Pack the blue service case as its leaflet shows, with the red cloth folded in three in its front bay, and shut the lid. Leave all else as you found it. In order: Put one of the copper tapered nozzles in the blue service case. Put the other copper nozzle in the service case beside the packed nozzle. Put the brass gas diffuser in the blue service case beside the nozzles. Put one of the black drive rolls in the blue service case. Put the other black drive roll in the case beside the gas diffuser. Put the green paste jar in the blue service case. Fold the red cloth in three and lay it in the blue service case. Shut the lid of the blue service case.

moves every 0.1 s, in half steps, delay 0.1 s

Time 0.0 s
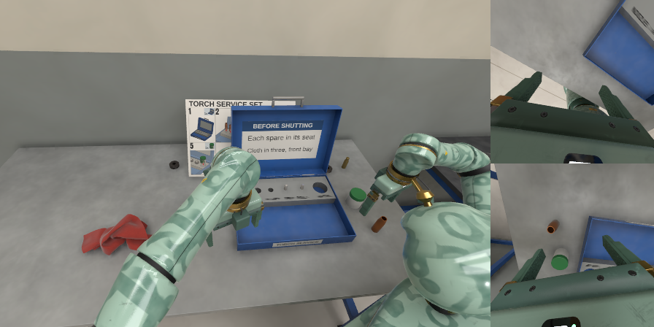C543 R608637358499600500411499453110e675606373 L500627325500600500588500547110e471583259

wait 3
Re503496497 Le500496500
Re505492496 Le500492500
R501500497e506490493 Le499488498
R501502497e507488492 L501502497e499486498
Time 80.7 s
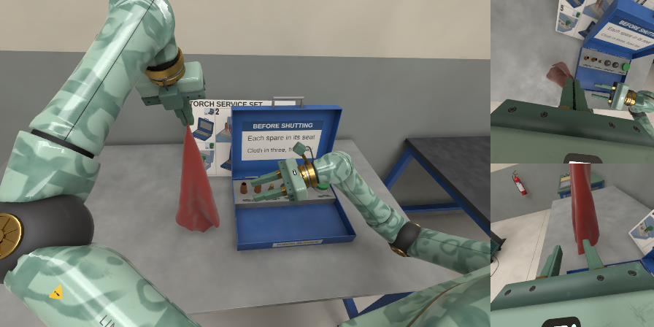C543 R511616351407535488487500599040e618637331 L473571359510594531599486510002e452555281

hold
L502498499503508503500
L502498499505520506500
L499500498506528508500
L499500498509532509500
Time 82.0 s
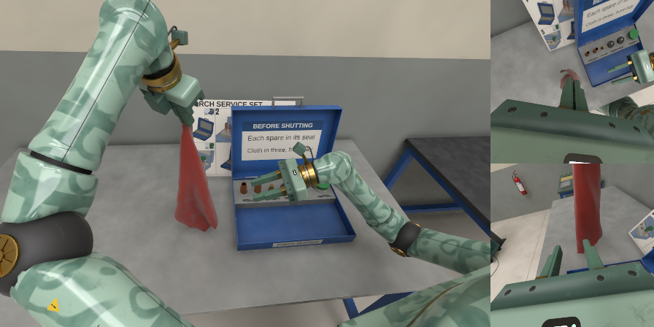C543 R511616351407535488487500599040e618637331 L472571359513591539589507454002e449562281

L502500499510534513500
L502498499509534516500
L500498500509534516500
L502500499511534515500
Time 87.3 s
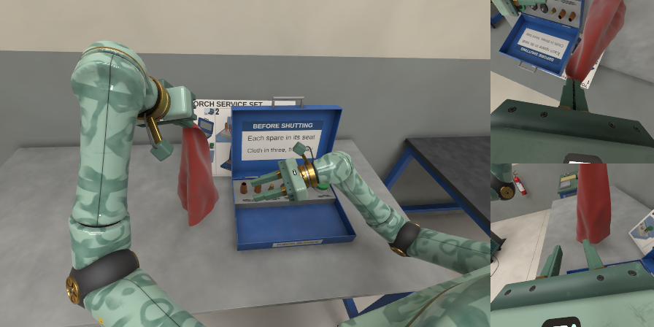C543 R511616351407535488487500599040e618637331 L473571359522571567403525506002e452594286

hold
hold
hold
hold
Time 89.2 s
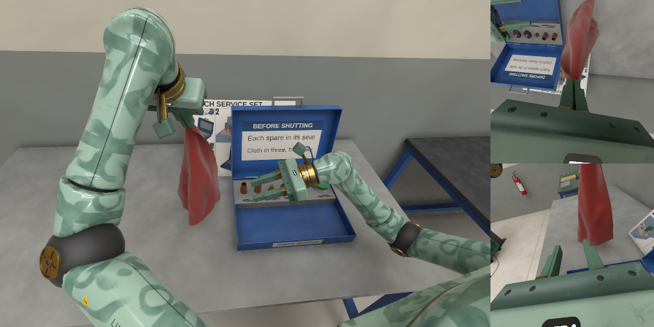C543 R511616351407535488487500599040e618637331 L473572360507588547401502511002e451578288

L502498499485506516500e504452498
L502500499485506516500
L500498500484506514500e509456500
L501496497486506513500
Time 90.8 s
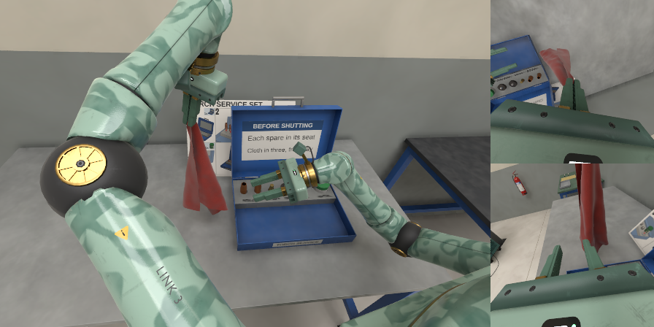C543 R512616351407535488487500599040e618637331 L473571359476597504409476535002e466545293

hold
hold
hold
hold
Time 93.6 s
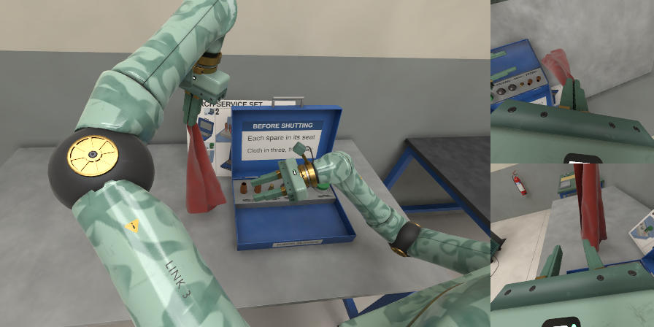C543 R511616351407535488487500599040e618637331 L473571359474597502410475536002e468543293

hold
hold
hold
hold
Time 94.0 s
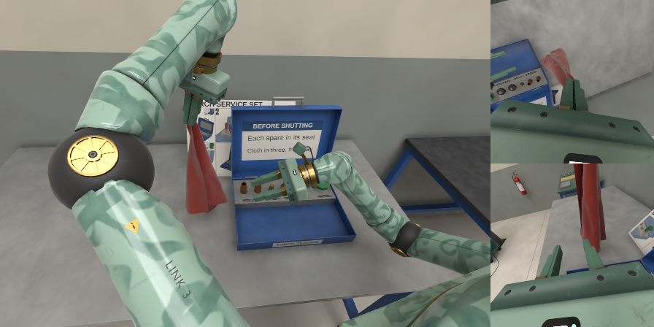C543 R511616351407535488487500599040e618637331 L473571359474597502410475536002e468543293

hold
hold
hold
hold
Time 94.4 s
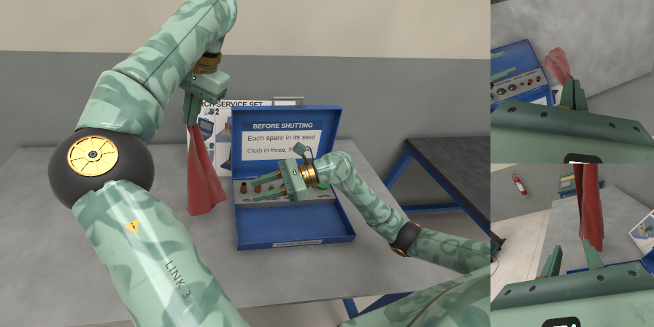C543 R511616351407535488487500599040e618637331 L473571359474597502410475536002e468543293

hold
hold
hold
hold
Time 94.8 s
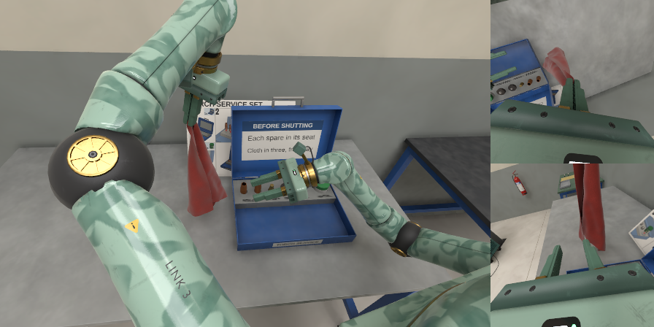C543 R511616351407535488487500599040e618637331 L473571359474597502410475536002e468543293

hold
hold
R490516502500500500497
R478536504
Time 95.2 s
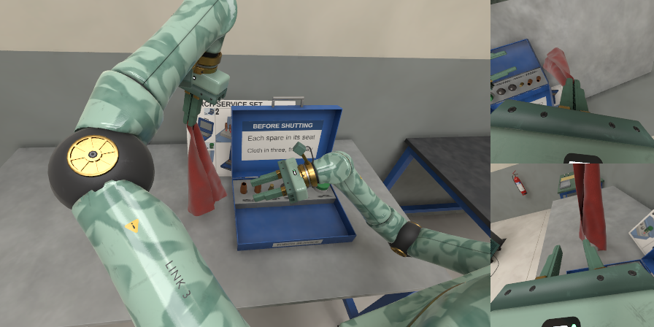C543 R511616351407535488487500599040e618637331 L473571359474597502410475536002e468543293

R466556507500498500500
R460568509
R458574510500498500500
R460570509
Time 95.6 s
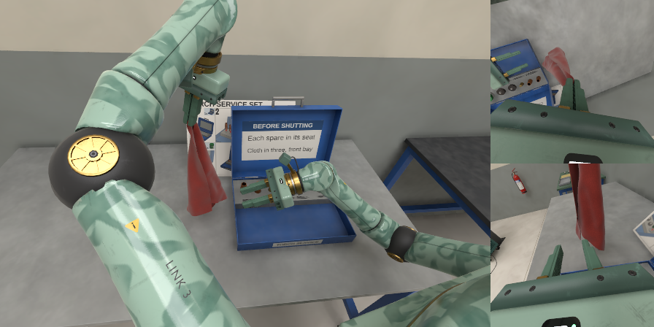C543 R505626352407535487486500599037e614638328 L473571359474597502410475536002e468543293

R466558507e469504481
R474546505500500500500e475504483
R486526504
hold
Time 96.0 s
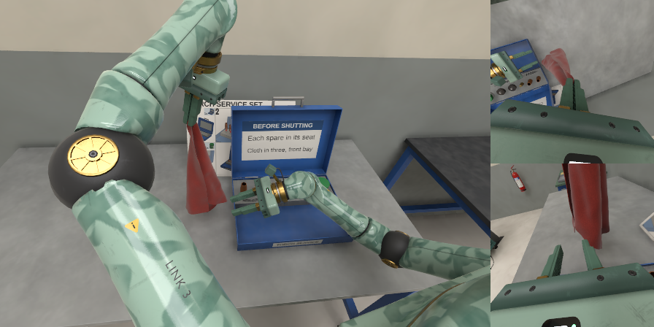C543 R497640354407534486485500599037e608639325 L473571359474597502410475536002e468543293

hold
R500498500500500500500
hold
hold
hold
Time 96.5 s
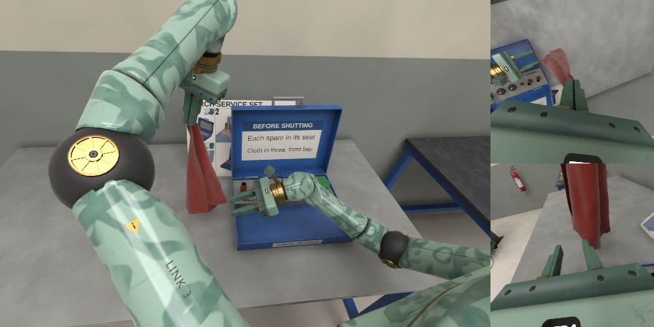C543 R497640355407534486485500599037e608639325 L473571359474597502410475536002e468543293

hold
hold
hold
hold
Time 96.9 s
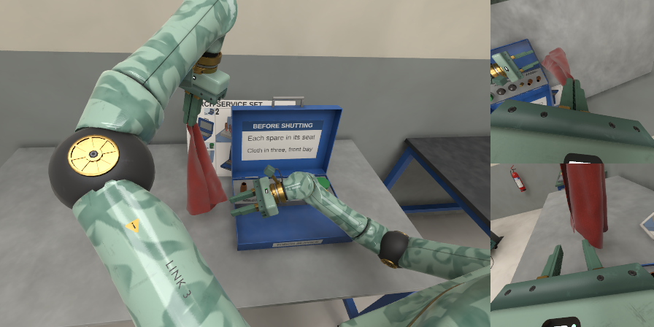C543 R497640355407534486485500599037e608639325 L473571359474597502410475536002e468543293

hold
hold
hold
hold
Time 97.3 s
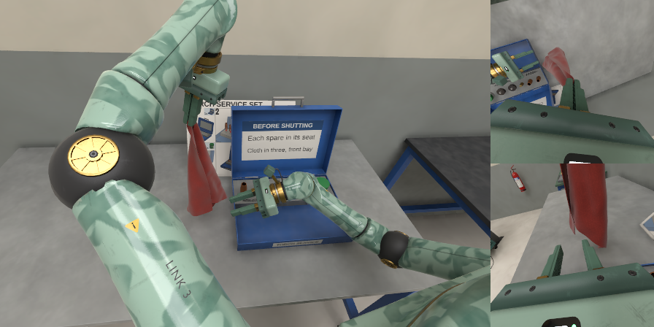C543 R497640355407534486485500599037e608639325 L473571359474597502410475536002e468543293

hold
hold
R481506491
R462512484
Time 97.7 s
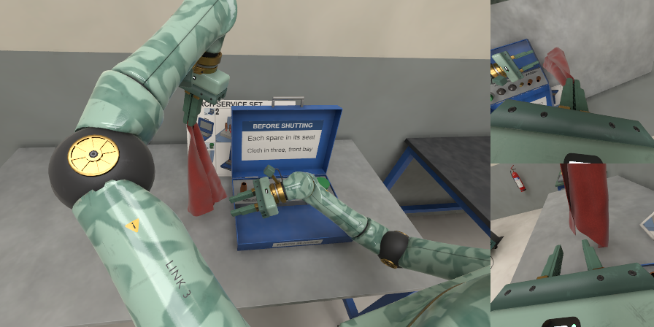C543 R497640355407534486485500599037e608639325 L473571359474597502410475536002e468543293

R450512481
R452510487
R456506491
R457504493
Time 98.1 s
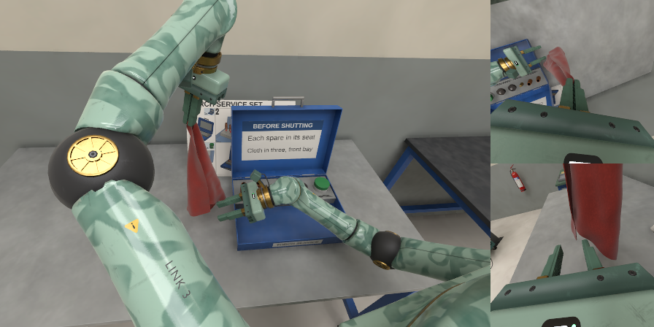C543 R488643352407534486485500599037e600637323 L473571359474597502410475536002e468543293

R460504494
R464504494e473478504
R479502497e487486506
hold
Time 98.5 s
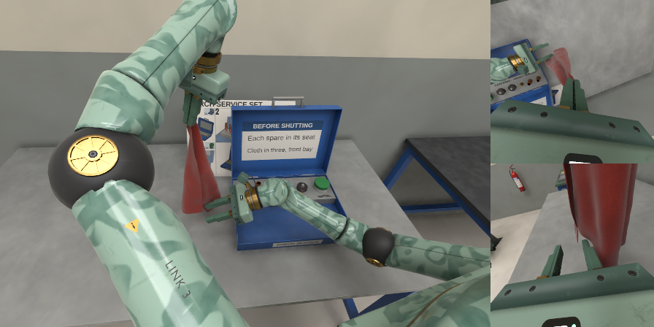C543 R479644350407534486485500599037e593633323 L473571359474597502410475536002e468543293

hold
R502498499501500502463
hold
R502500499500500500500
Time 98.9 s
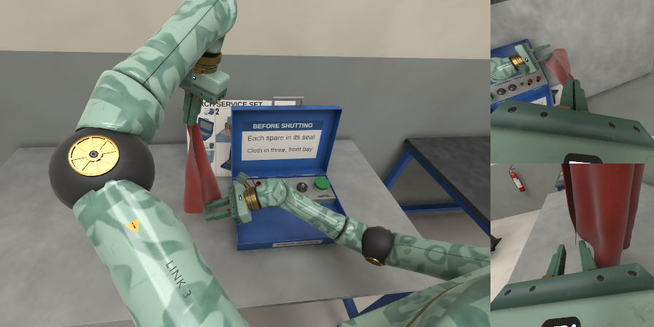C543 R478644350407534486485500599026e593632323 L473571359474597502410475536002e468543293

hold
hold
hold
hold
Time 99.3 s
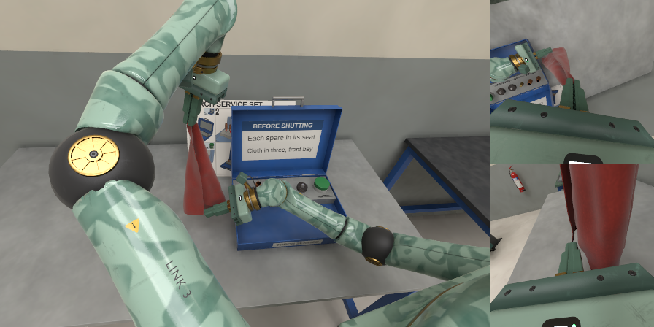C543 R478644350407534486485500599000e593632323 L473571359474597502410475536002e468543293

hold
hold
hold
hold
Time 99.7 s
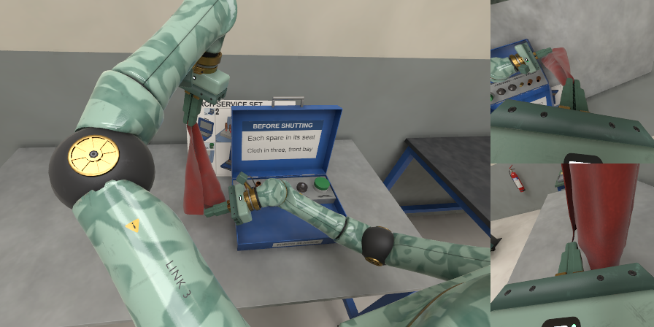C543 R478644350407534486485500599000e593632323 L473571359474597502410475536002e468543293

hold
hold
hold
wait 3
R511498499500500500528
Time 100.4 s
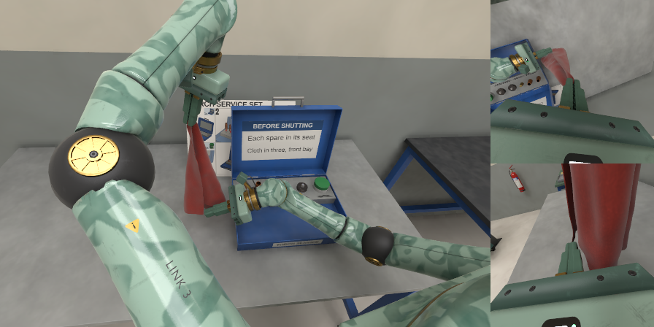C543 R478644350407534486485500599000e593632323 L473571359474597502410475536002e468543293

R521498502
R518500501
hold
hold
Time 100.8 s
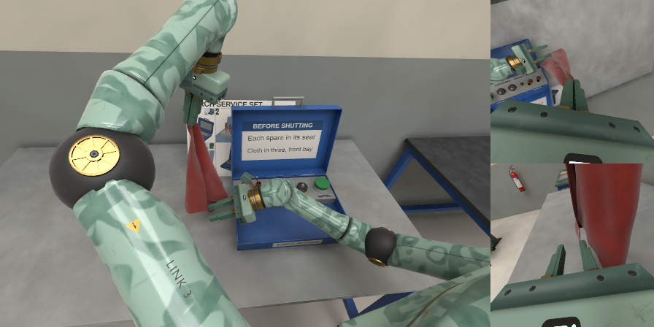C543 R481644351407534486485500599028e595634323 L473571359474597502410475536002e468543293

hold
R502498499
hold
hold
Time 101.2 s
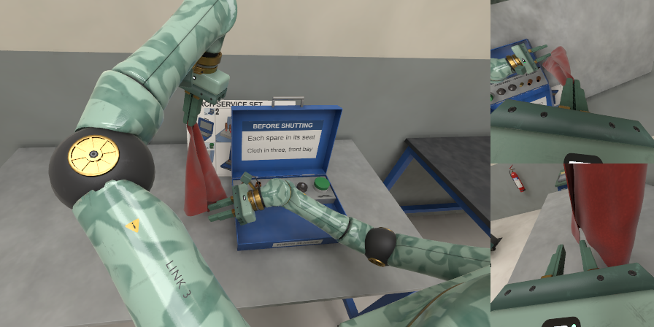C543 R481644351407534486485500599028e596634323 L473571359474597502410475536002e468543293

hold
hold
hold
hold
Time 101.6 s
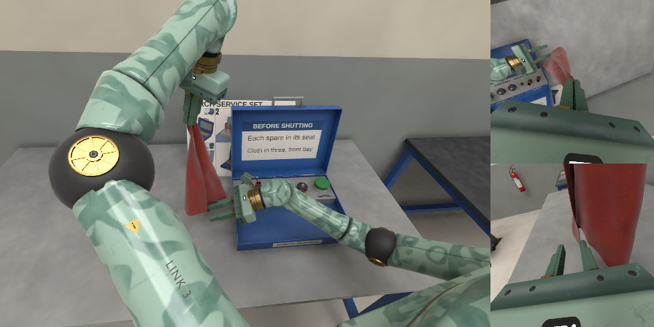C543 R481644351407534486485500599028e596634323 L473571359474597502410475536002e468543293

hold
hold
hold
hold
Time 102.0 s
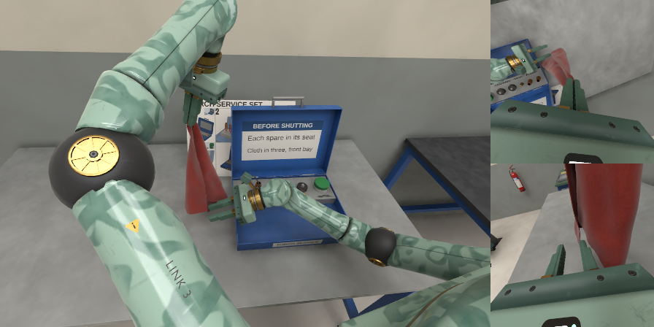C543 R481644351407534486485500599028e596634323 L473571359474597502410475536002e468543293

hold
R504502500500500500509
R507504501
hold
R503500501
hold
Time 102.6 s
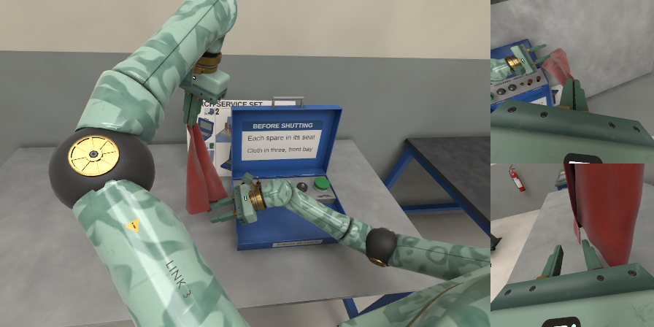C543 R482645351407534486485500599037e596634323 L473571359474597502410475536002e468543293

hold
hold
hold
hold
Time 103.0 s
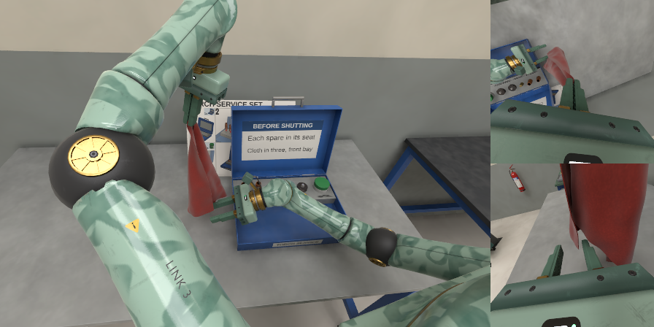C543 R482645351407534486485500599037e596634324 L473571359474597502410475536002e468543293

hold
R501498497
hold
hold
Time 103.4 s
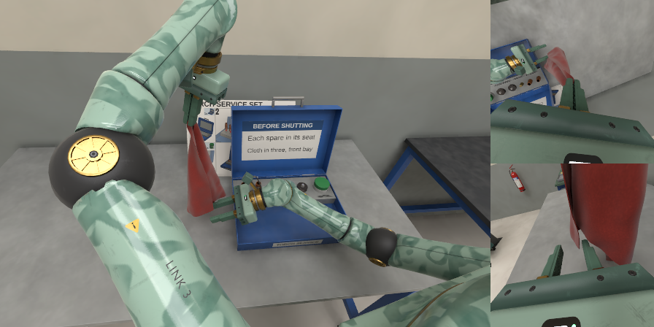C543 R482645351407534486485500599037e596634323 L473571359474597502410475536002e468543293

hold
hold
hold
hold
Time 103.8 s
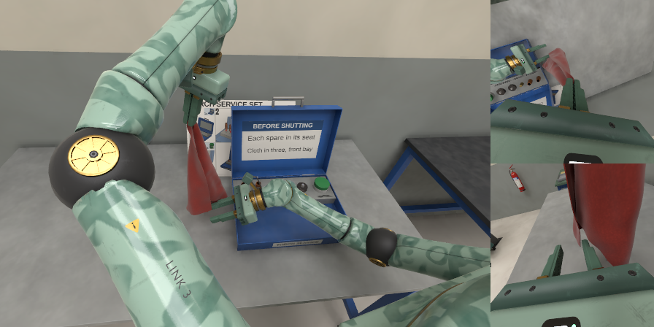C543 R482645351407534486485500599037e597634323 L473571359474597502410475536002e468543293

hold
hold
R492498497
R484498494
R480500494
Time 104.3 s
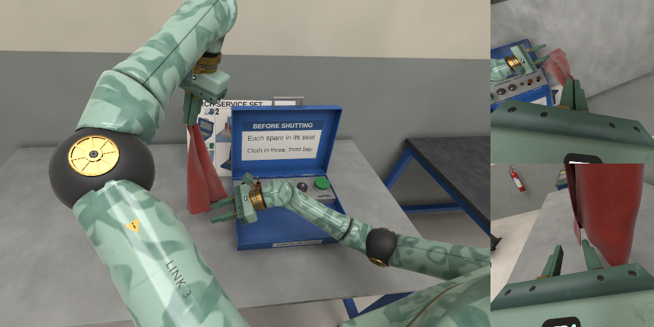C543 R482645351407534486485500599037e596634323 L473571359474597502410475536002e468543293

R480498496502500499483
R487492500
R494488501
hold
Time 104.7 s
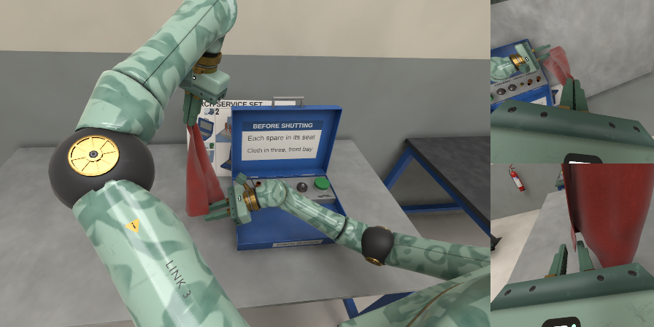C543 R478644350407535486485500599020e592632323 L473571359474597502410475536002e468543293

hold
hold
R502498499500500500480
hold
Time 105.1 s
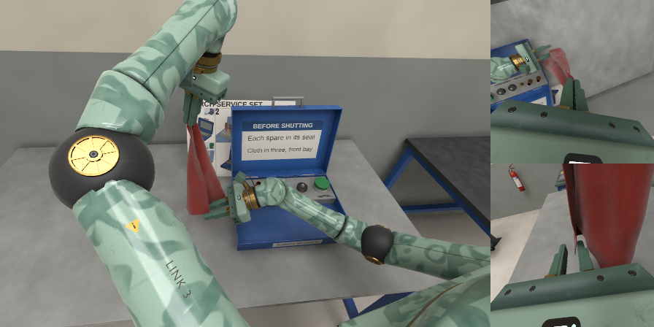C543 R477644350407535486485500599020e592631323 L473571359474597502410475536002e468543293

hold
hold
hold
hold
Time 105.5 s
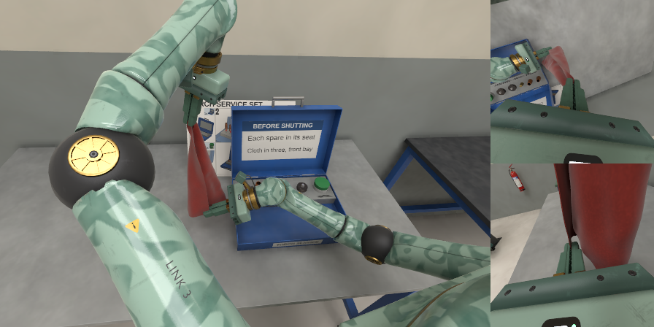C543 R478643350407535486485500599002e592631324 L473571359474597502410475536002e468543293

hold
hold
hold
hold
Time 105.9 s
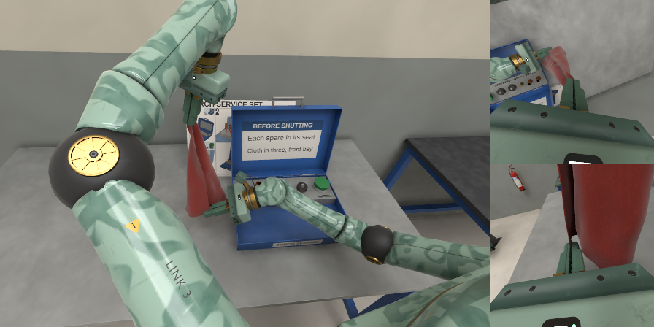C543 R478643350407535486485500599002e592631324 L473571359474597502410475536002e468543293

hold
hold
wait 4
R527486505503502492500 L503494501503492497500e505488496
R556472512505504482500 L503488503507484492500
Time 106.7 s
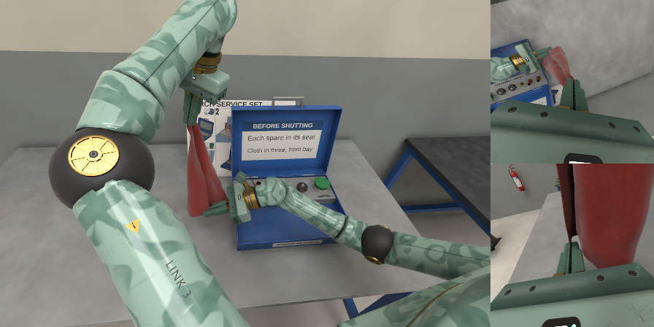C543 R478643350407535486485500599002e592631324 L473571359474597502410476536002e468543293

R583460519508504474500 L505480506513476490500
R596454522509502467500 L506480508514472487500
R600450522508502465500e564464567 L508484507514470487500
R603446523509504467500e560454565 L509488505514470487500
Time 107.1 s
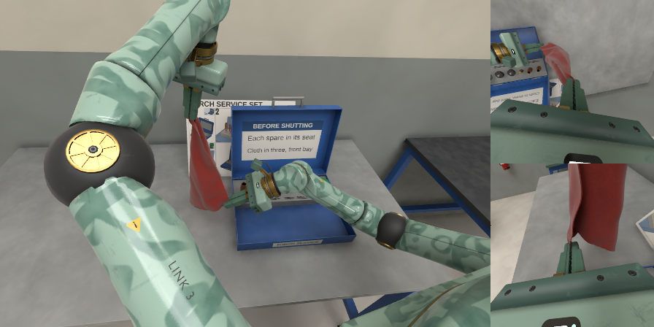C543 R495635355416553492488496599002e605630333 L474568361482598506403481517002e469540292

R602442521510504469500e559444561 L512492501513472485500
R600440520510504469500e555432558 L512494501510472484500
R598436521508504470500e550424556 L513498500510470484500
R594432523508504470500e546414552 L516500501510470484500
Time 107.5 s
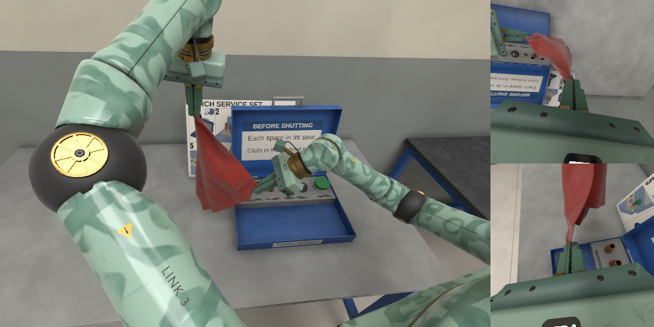C543 R516623359429570499490492599002e617619345 L476567362491599511401491495002e467540290

R591428522509504467500e541404545 L518502501510470482500
R589424521509504467500e535398539 L519504498511468480500
R582424520510504469500 L521508497511466480500
R574428517510504469500 L522508499509466481500
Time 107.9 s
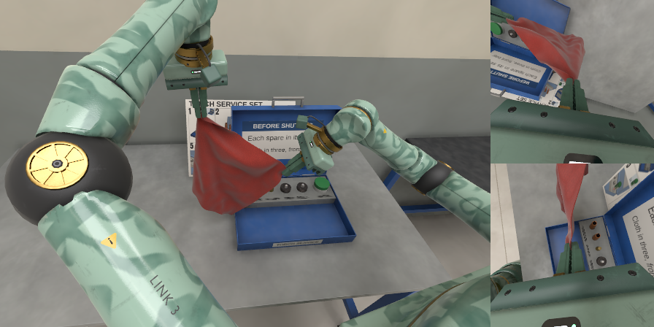C543 R535608363445583505491487599002e627601355 L480568362500598518404505472002e464540288

R567432516510504469500 L522510501506468480500
R561438514509506472500 L523512498505468478500
R554446513510506473500 L525514497507468477500
R551456510510504473500 L527516496505468478500
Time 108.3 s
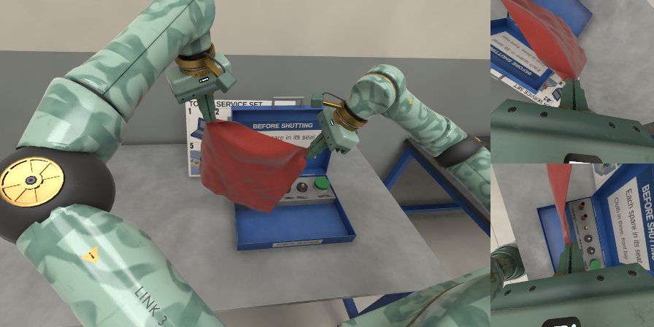C543 R548595366463592513491483598002e632581358 L484570362510597524415520451002e461542285

R546462510510504473500 L527518496504468476500
R545468508508504474500 L530520497502468475500
R542478505507504477500 L530522497502468475500e484510483
R542484505508504479500 L531522497502468475500e485506483
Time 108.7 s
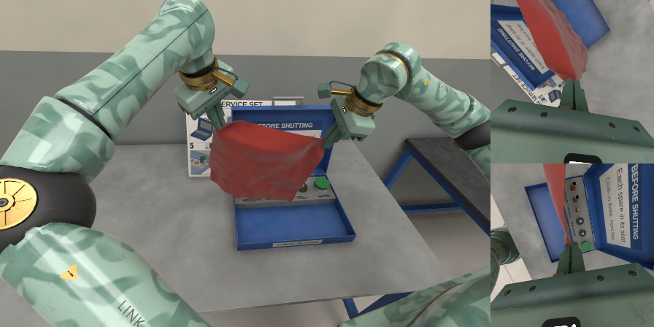C543 R556588368479596519490479597002e634566357 L489574362518594529431533436002e457545281

R542490505508504479500 L531522497502470475500
R543494502508504479500 L532524498501470473500
R542502501509504481500 L532526498499470474500
R545506502507502481500 L534528498498470472500
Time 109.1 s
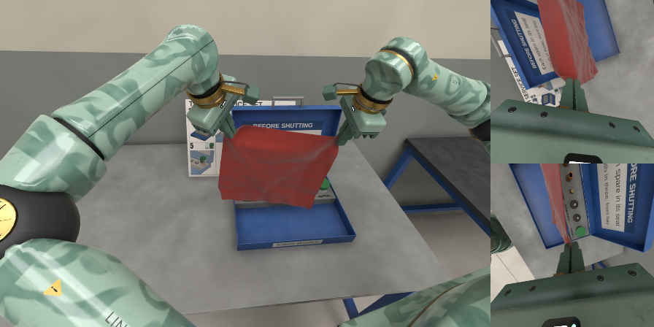C543 R566586369496597525489475596002e636558355 L497580362529589536458545422002e453547278

R547510501507502481500 L536528497498472472500
R547514501508502483500 L536528497496472473500
R551520501506502484500e532478488 L536530497496472471500
R553524500504502485500e534478487 L536530497496474471500
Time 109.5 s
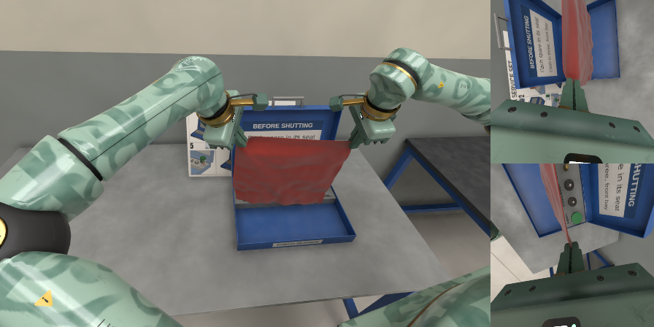C543 R575589369508595530487471595002e641554353 L504586361538583541484549414002e451551276

R547520498506504489500 L531526497495478476500
R539516498505502491500 L523520498496482482500
R522508499 L513510499498490490500
R509502500
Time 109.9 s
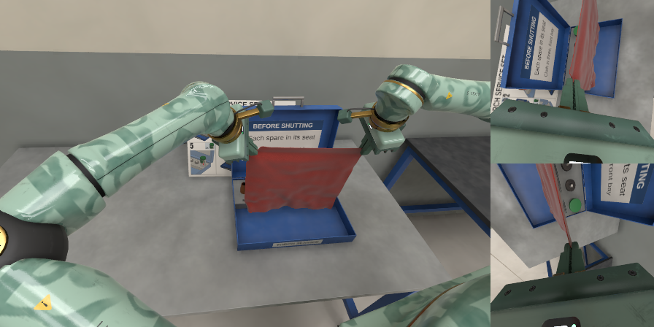C543 R583593369515593533486469594002e647552351 L510591361544578544504548412002e449554275

R503500501
hold
hold
hold
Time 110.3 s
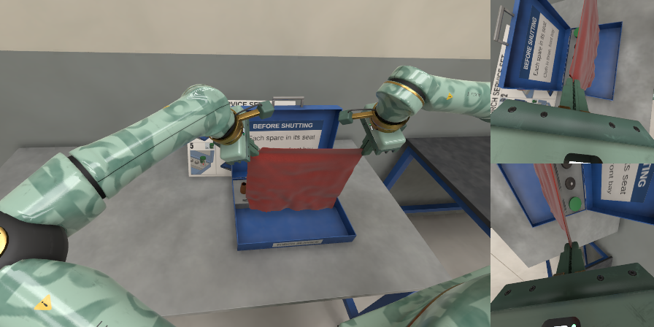C543 R584593369516593533486469594002e648552351 L511591361546577544506547412002e449554275

hold
hold
hold
hold
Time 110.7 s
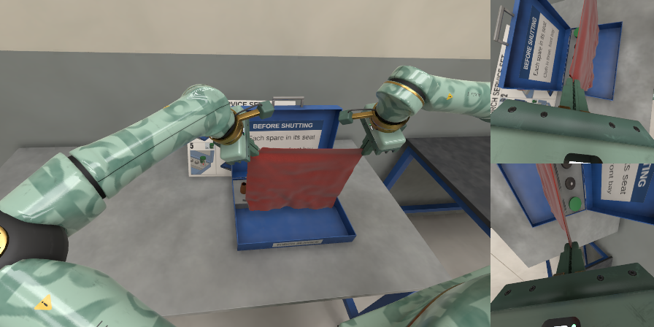C543 R585593370516593533486469594002e648552351 L511591361546577544506547412002e449554275

hold
hold
hold
hold
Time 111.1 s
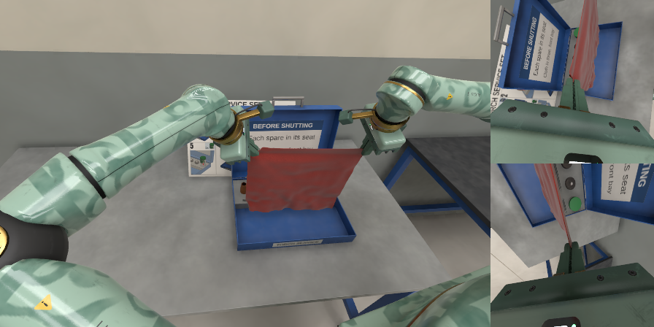C543 R585593370516593533486469594002e648552351 L511591361546577544506547412002e449554275

hold
hold
hold
hold
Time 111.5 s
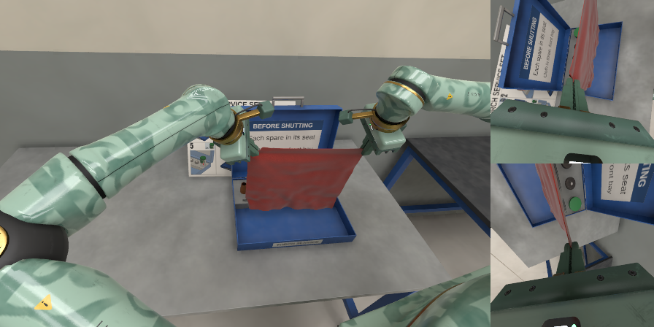C543 R585593370516593533486469594002e648552351 L511591361546577544506547412002e449554275

hold
hold
hold
hold
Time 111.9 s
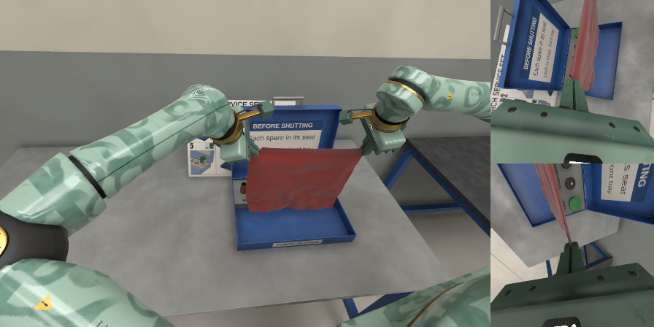C543 R585593370516593533486469594002e648552351 L511591361546577544506547412002e449554275

hold
hold
hold
hold
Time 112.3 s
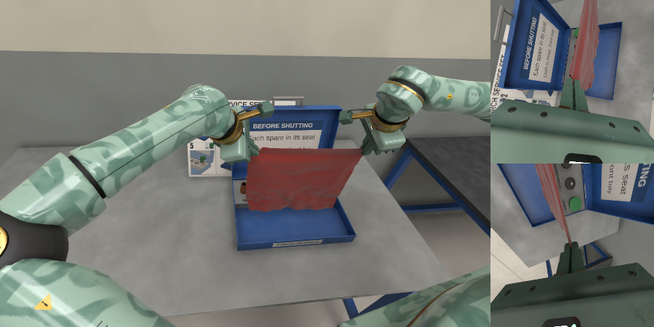C543 R585593370516593533486469594002e648552351 L511591361546577544506547412002e449554275

hold
R501524497497502499500 L495524498499500503500
R501548502497502497500 L495548503496500502500e498512505
R499550522497500497500 L493550523496500502500
R497538546495500498500 L490538544496500502500
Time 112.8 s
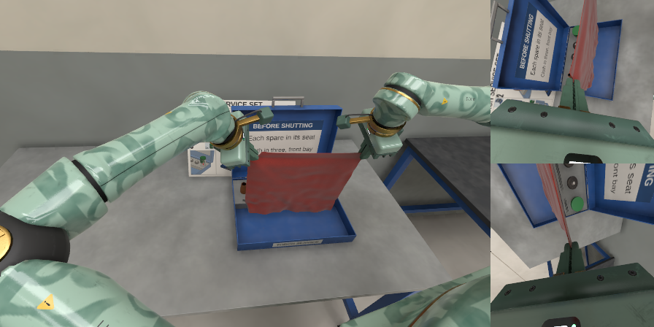C543 R585597369516593532486470595002e648555352 L511595361546577544506547412002e448556276

R494524564 L487522563
R494514569 L486512570499500503500
R493506567 L487506568
R496506554 L489504553
